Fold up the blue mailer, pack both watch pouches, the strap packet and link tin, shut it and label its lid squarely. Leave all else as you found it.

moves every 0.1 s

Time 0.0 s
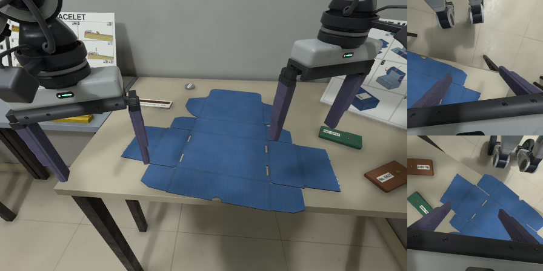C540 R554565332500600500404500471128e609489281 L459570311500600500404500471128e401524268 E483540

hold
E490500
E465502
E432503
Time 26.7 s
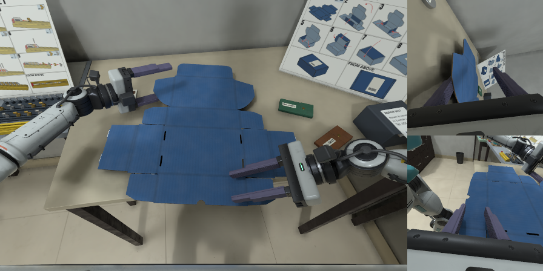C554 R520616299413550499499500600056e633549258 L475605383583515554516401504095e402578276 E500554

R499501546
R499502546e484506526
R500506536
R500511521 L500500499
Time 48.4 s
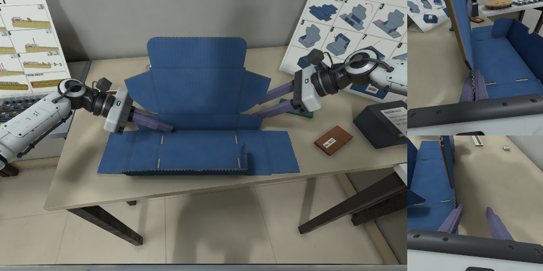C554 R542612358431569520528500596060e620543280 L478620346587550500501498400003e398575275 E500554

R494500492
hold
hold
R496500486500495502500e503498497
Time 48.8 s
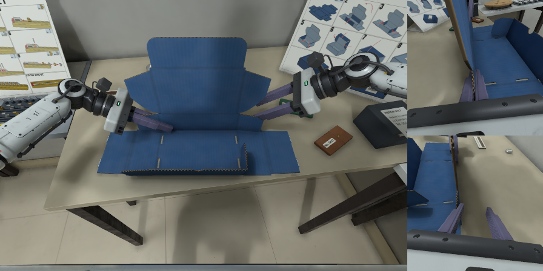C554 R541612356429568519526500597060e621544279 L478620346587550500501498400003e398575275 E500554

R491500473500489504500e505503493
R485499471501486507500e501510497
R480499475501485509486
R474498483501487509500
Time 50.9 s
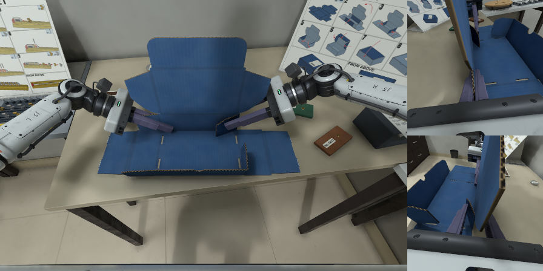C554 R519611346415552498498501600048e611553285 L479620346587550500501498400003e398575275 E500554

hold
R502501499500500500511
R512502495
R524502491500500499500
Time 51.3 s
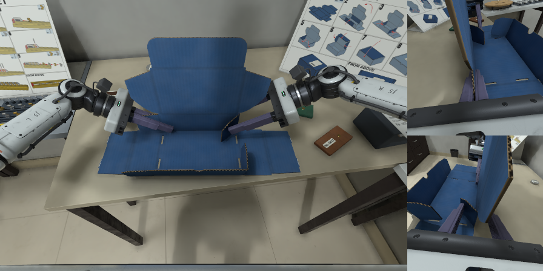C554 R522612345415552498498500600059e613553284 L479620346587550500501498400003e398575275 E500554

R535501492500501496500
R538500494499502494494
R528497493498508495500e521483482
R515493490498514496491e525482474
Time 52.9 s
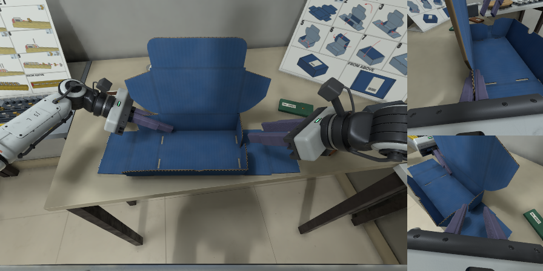C554 R536601328452570553577505564044e635537258 L479620346587550500501498400003e398575275 E500554

R492498497498519497500
R493498496498519498500
R492498496498519498500
R492499496498519498495
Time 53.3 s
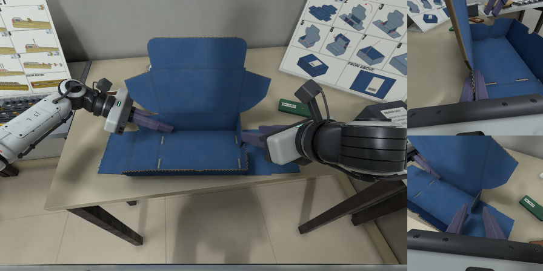C554 R533600326471573562592504539039e628541271 L479620346587550500501498400003e398575275 E500554

R492498496498518498497
R493499496497518497500e463506539
R493499496497519497500e458504539
R493499496498519497500
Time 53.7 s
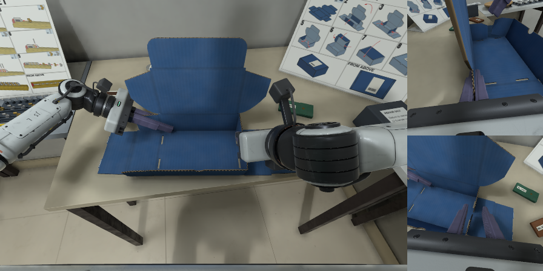C554 R529599324491575565599501512038e612545287 L479620346587550500501498400003e398575275 E500554

R494499496499515497500
R497499498
R500500500499502500500
hold
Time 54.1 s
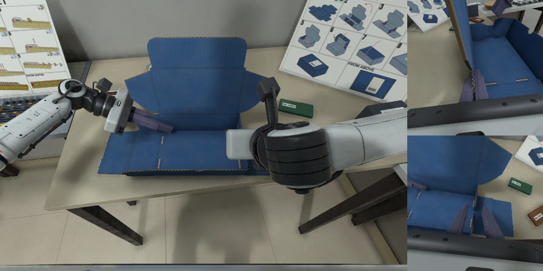C554 R528599323499576565600500501038e602547294 L479620346587550500501498400003e398575275 E500554

hold
R500511503501500500496
R500520506502500500500
R500523507502500500500
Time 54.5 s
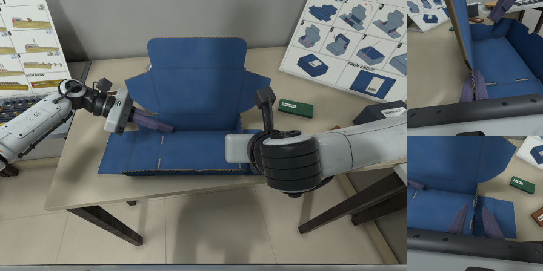C554 R528605325499575566600500501038e603549293 L479620346587550500501498400003e398575275 E500554

R500523506502500500500
R500524506502500500496
R500521506502500500500
R500513504501500500496
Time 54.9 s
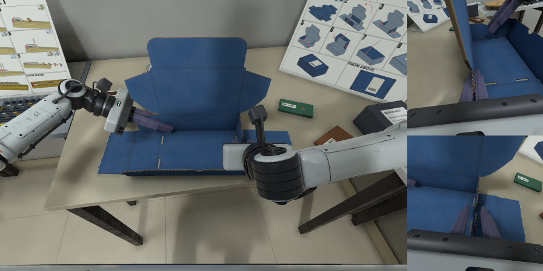C554 R528614327500573568600499501026e602555291 L479620346587550500501498400003e398575275 E500554

hold
hold
R500500500500500500496
hold
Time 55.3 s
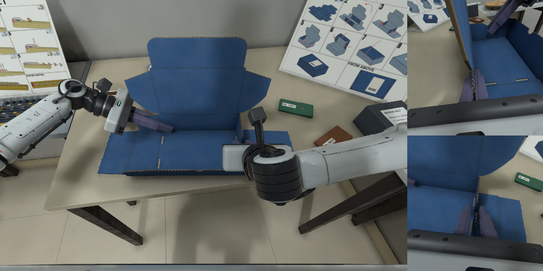C554 R528614327500573568600500501022e602555291 L479620346587550500501498400003e398575275 E500554

R500500500500500500496
hold
R500500500500500500496
hold
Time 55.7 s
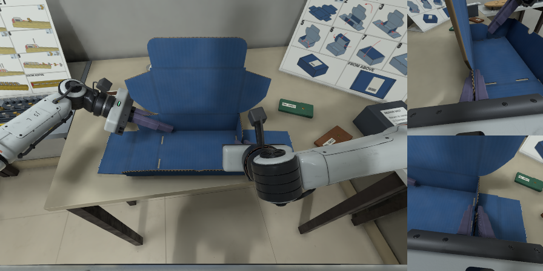C554 R528614327500573568600500501014e602555291 L479620346587550500501498400003e398575275 E500554

R500501501500500500496
hold
R500500500500500500497
R500500500
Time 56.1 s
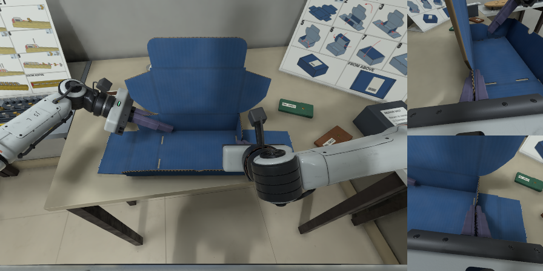C554 R528614327500573568600500501004e602555291 L479620346587550500501498400003e398575275 E500554

R500501501499500500497
R500504502494500500500e501492502
R500508503489500500500e501491502
R500511504487500500500
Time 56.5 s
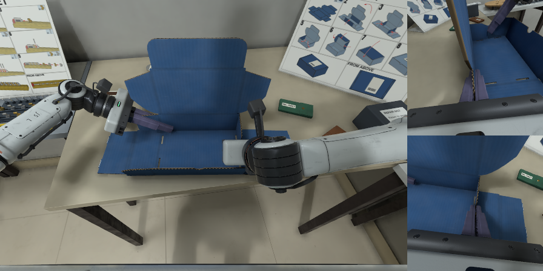C554 R528615328499579561600500501003e603553292 L479620346587550501501499400003e398575275 E500554

R501513504487500499500
R501513504488501499506
R501514503489501499506
R501515503489501499500
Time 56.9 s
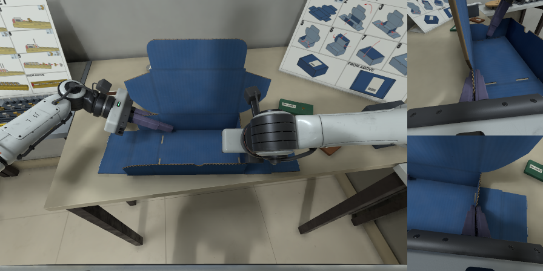C554 R528619329499588548600500501003e603551292 L479620346587550501501499400003e398575275 E500554

R501513503490501499500
R501512502491500499500
R501511502492500500500
R501508502495501500500
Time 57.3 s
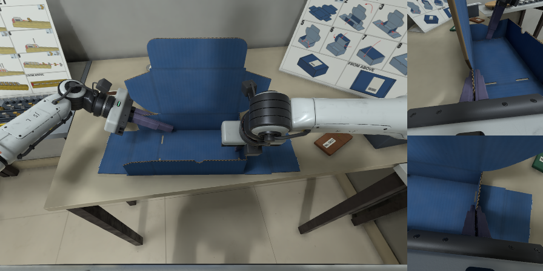C554 R528622329499593536600500501003e603551293 L479620346587550501501499400003e398575275 E500554

R501505501
R500504501
R500503501500500499500
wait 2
R500504501500500500490 L500498500499500501528
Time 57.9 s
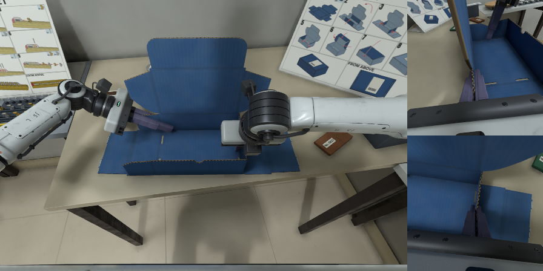C554 R528622329500593536600500501003e602551293 L479620346587550501501499400003e398575275 E500554

R500506501 L501489501499500501529
L501473502500500500500
L501457502500500499530
L502448501501500497500
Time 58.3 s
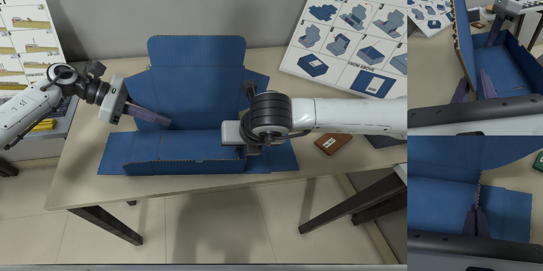C554 R528622330499593537600500502003e603551292 L479607347586551501502499400033e395571276 E500554

R502507499 L499453501500500499509
L499453501500500499500
L499454501
L500460505498500499500e499481510
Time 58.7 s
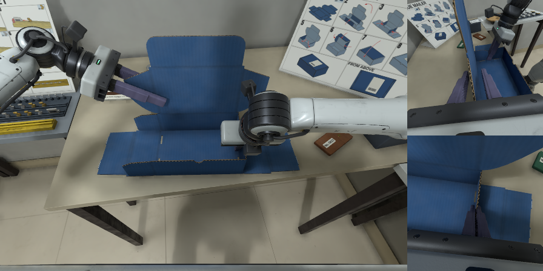C554 R528622330499593537600500502003e602551293 L478586347587550502502499400034e391564277 E500554

L500469511496501500500
L500487517493500500500
L500502522489500499500
L500508524488500499500
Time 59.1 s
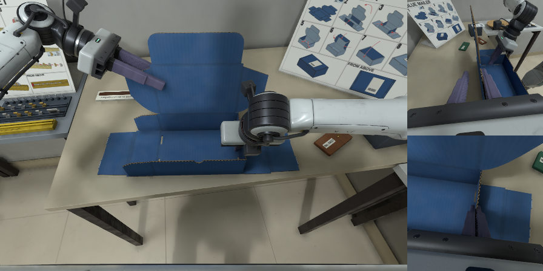C554 R528622330499593537600500502003e602551293 L478582355587549494502486401035e398559285 E500554

L500508524489500500500
L500508523490499501500
L499508523491499501500
L499506516494499500500
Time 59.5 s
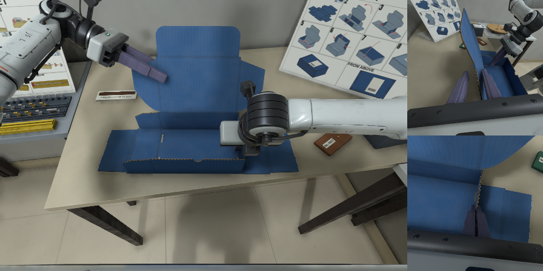C554 R528622330500593538600500500003e602551293 L478584363587547486501471404035e414553297 E500554

L500503508498499501511
L499502504500499501500
hold
hold
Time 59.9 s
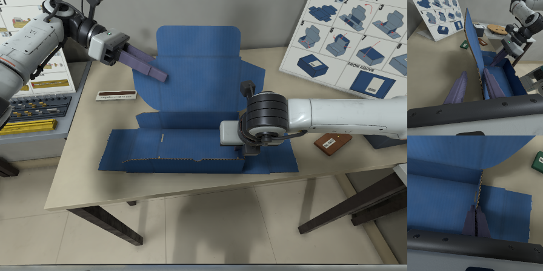C554 R528622330500593538600500500003e602551293 L478585364587547486501470405047e418551299 E500554

hold
hold
L499502501500499501507
L495499496504500501500
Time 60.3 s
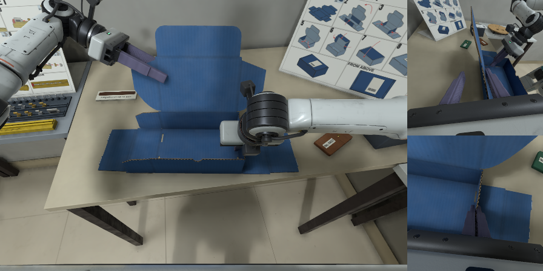C554 R528622330500593537600500501003e602551293 L478585364587548487502470404054e417551298 E500554

L489494488509500500500
L485491483511499500504
L476494481510500502500
L465499482509501504500
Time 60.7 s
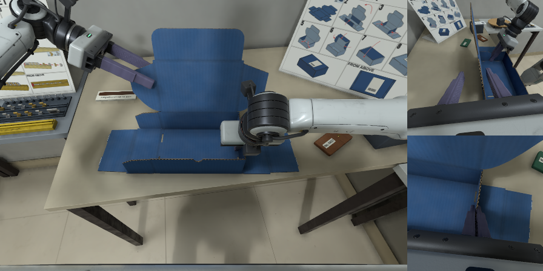C554 R528622330499593537600500501003e602551293 L469582357585552495503486401058e400556288 E500554

L457505486506501506500
L453511490503501508500
L459522497502498509500
L471533505502492510503
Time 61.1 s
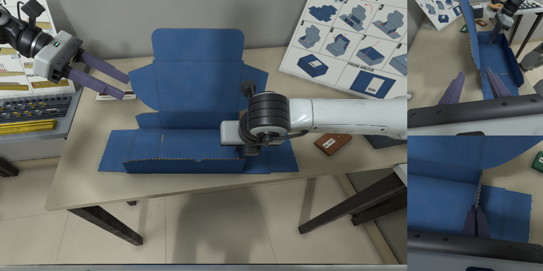C554 R528622330500593537600500501003e602551293 L450589354578562501507492401058e390555280 E500554

R502505498 L482540510502487510500
R502503498 L489541513502485509500
L492541513502485509500
L493540513502485508500
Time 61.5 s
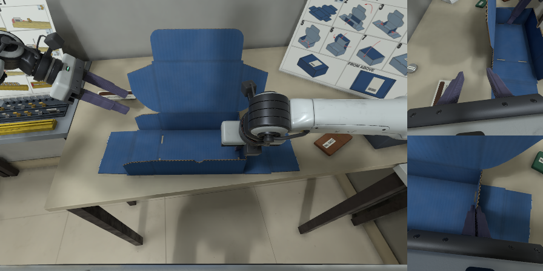C554 R528622330499593537600500501003e602551292 L445607359567572519530498405061e385558273 E500554

L495527510502489506500
L498511504
hold
hold
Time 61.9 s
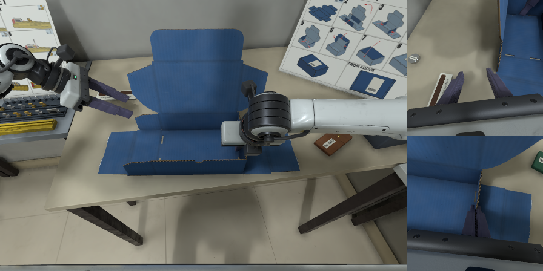C554 R528622330499593537600500501003e603551292 L445612360562574524536500407061e385560271 E500554

L516502501501500497500
L531502500502500494500
L530501490502503494500
L521499480502507495500
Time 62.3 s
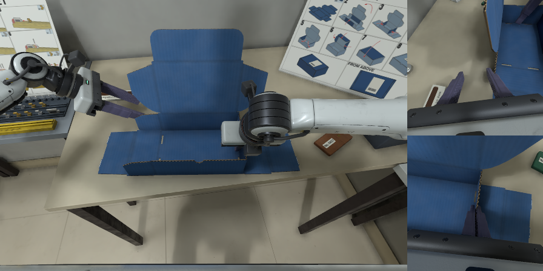C554 R528622330499593537600500501003e602551292 L455613357568569524533500406061e386562271 E500554

L515499473501510496500
L514499470501512495497
L516498472501514493500
L520498477501515491484
